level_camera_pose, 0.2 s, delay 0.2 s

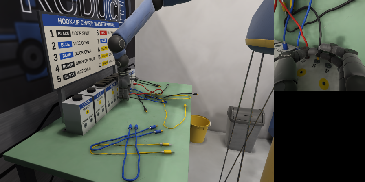R -68 399 1014, 5 94 34, -21 34 -91, 5, tips 0 -16 159, 15 11 160, -15 13 161. Base. Camera 1287, 0 33 94, 100 0 0
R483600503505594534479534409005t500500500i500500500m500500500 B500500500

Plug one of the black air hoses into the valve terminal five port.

R481600504506594534475534410000t500522484i500483489m500480488
